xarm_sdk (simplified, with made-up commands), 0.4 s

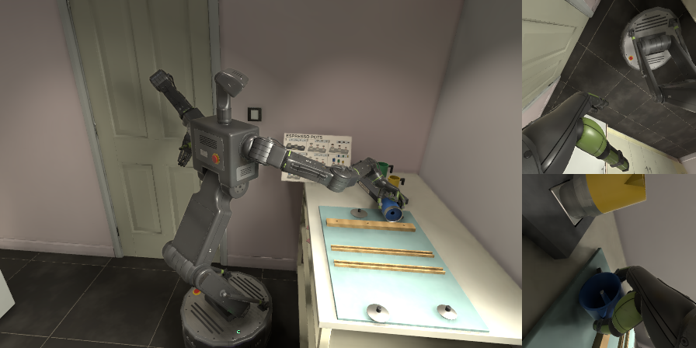R 519 -585 54, -44 -38 -81, 66 -75 -1, 70, tips 16 6 125, 24 91 125, 6 91 125, -10 41 57, -22 41 52. L 25 379 161, -88 -37 -30, -21 -25 94, 96, tips 15 12 123, 21 -106 124, 4 -106 125, -13 -107 122, -28 -104 102. Base. Camera -779 -1005 785, 65 63 -42, 70 -71 2
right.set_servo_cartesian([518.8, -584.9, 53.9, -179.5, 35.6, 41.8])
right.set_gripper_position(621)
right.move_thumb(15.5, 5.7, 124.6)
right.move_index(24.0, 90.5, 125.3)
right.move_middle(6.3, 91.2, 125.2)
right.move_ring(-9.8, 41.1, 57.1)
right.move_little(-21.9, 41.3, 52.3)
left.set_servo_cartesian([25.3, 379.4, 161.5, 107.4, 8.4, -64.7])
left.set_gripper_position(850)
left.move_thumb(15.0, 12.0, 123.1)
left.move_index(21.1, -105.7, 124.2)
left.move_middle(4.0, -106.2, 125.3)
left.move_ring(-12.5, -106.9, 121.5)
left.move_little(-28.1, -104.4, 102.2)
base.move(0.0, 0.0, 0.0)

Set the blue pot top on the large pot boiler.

right.set_servo_cartesian([518.7, -585.4, 70.3, -179.5, 33.6, 42.6])
right.set_gripper_position(490)
right.move_thumb(17.3, 44.0, 117.5)
right.move_index(22.1, 68.6, 123.9)
right.move_middle(6.0, 72.1, 122.4)
right.move_ring(-10.3, 42.9, 55.5)
right.move_little(-21.8, 42.1, 50.6)
left.set_servo_cartesian([25.3, 379.2, 161.6, 107.4, 8.4, -64.7])
base.move(0.1, 0.0, 0.0)
